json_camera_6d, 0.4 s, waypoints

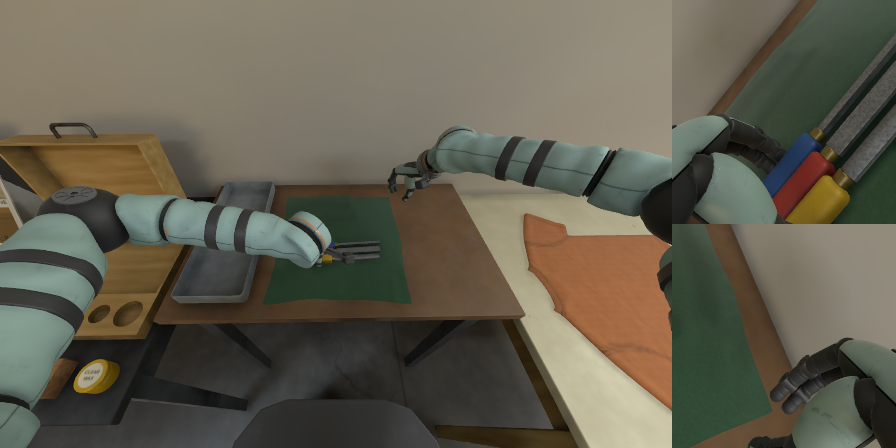R 174 -84 617, 1 66 75, -54 -63 56, 30, tips 12 18 104, 18 61 105, 3 61 105. L -40 69 559, -1 66 75, -3 75 -66, 57, tips 13 -6 105, 18 -76 105, 3 -75 105. Base. Head 0 39. Camera 479, 0 -66 -75
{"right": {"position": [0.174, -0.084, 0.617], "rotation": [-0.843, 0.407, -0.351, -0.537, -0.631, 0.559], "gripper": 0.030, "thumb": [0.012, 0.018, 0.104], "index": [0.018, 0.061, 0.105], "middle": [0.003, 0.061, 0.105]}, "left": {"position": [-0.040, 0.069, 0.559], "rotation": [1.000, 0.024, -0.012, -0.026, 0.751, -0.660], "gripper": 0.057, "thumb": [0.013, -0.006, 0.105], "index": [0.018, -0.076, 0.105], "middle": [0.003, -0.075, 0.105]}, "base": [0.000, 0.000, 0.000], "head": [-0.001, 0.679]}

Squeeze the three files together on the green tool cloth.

{"right": {"position": [0.166, -0.086, 0.638], "rotation": [-0.954, 0.244, -0.175, -0.299, -0.716, 0.631], "gripper": 0.030, "thumb": [0.013, 0.018, 0.104], "index": [0.018, 0.061, 0.105], "middle": [0.003, 0.061, 0.105]}, "left": {"position": [-0.037, 0.056, 0.542], "rotation": [1.000, 0.024, -0.012, -0.026, 0.751, -0.660], "gripper": 0.058, "thumb": [0.012, -0.005, 0.105], "index": [0.018, -0.074, 0.105], "middle": [0.003, -0.073, 0.105]}, "base": [0.000, 0.000, 0.000], "head": [-0.002, 0.679]}
